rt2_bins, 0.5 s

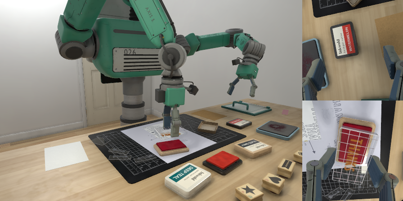R 445 -114 818, 0 0 -100, 95 -30 0, 50. L 399 320 872, 10 -48 -87, -100 -5 -8, 87. Base. Camera 869 -475 1042, -80 55 -23, 56 83 0

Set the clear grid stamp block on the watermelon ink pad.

0 159 142 129 128 128 148 188 128 128 128 128 128 128 63 128 128 128
